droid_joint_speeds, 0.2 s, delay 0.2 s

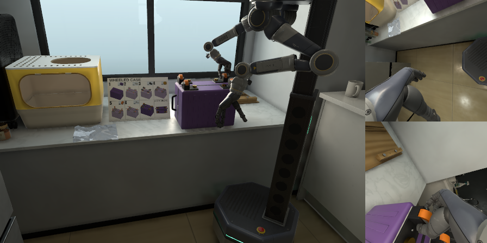R joints 35 79 -121 57 103 -102 148, 411 -305 969, -30 30 -91, -71 -70 0, 27, tips 15 14 124, 17 67 124, 7 44 64, -10 41 57, -21 41 52. L joints -13 -57 17 129 0 -63 -1, 128 306 924, -44 26 -86, -90 -4 44, 96, tips 15 12 123, 21 -106 124, 4 -106 125, -13 -107 122, -28 -104 102. Torso joints 749. Base. Camera -195 1326 1392, 45 -79 -41, -86 -51 3

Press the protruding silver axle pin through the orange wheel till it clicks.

[-0.03, 0.00, 0.02, -0.02, 0.01, -0.02, 0.02, 0.88, 0.000, 0.005, -0.005, 0.000, 0.000, 0.000, 0.000, 0.000, 0.000, 0.000, 0.000, 0.000, 0.000, 0.000, 0.000, 0.00, 0.00, 0.01, 0.00, 0.01, 0.00, 0.00, 0.00, 0.000, 0.000, 0.000, 0.000, 0.000, 0.000, 0.000, 0.000, 0.000, 0.000, 0.000, 0.000, 0.000, 0.000, 0.000, 0.000, 0.000, 0.000, 0.00]
